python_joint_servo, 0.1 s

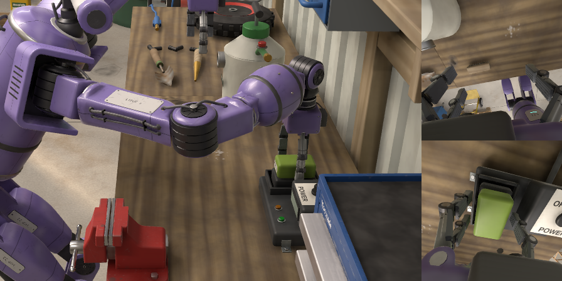R joints 106 63 -60 81 -92 98 -138, 682 -192 100, 0 0 -100, 0 -100 0, 86. L joints 137 84 -71 118 120 -103 69, 460 162 285, 0 0 -100, 0 -100 0, 128. Torso joints 370. Camera 334 -1694 957, 8 88 -46, 100 -7 3
right.servo_j([1.848, 1.092, -1.041, 1.416, -1.606, 1.714, -2.405])
right.gripper.move(0.086)
left.servo_j([2.385, 1.459, -1.232, 2.059, 2.095, -1.792, 1.210])
left.gripper.move(0.128)
torso.move(0.370)

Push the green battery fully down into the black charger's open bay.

right.servo_j([1.859, 1.093, -1.038, 1.414, -1.600, 1.726, -2.405])
